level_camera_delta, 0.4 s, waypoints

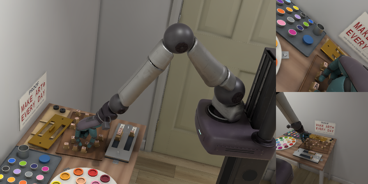R -78 956 1169, 0 100 0, -99 0 11, 10, tips 15 29 124, 16 65 126, 6 44 74, -10 40 66, -21 39 60. Base. Camera 1005, 7 51 86, 99 -14 0

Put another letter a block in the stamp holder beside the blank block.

R500517499501499500501t500500500i500499500m500500500r500500500l500500500 B500500500
